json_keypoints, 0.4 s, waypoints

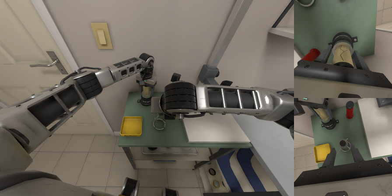R 385 -1 181, 52 10 -85, 19 -98 0, 46. L 576 112 85, 0 0 -100, 27 96 0, 68. Base. Head 11 45. Camera 119 16 508, 69 14 -71, 20 -98 0
{"right": {"points": [322.8, -13.5, 282.6, 378.6, 31.1, 180.6, 391.2, -34.0, 180.6]}, "left": {"points": [575.6, 112.0, 204.7, 587.7, 154.2, 84.7, 563.6, 70.0, 84.6]}, "base": [0.0, 0.0, 0.000], "head": [0.200, 0.793]}

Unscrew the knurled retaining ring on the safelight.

{"right": {"points": [323.0, -13.3, 282.8, 378.6, 31.2, 180.7, 391.2, -34.0, 180.7]}, "left": {"points": [575.5, 112.2, 204.8, 581.2, 143.5, 84.8, 569.9, 80.9, 84.8]}, "head": [0.200, 0.791]}
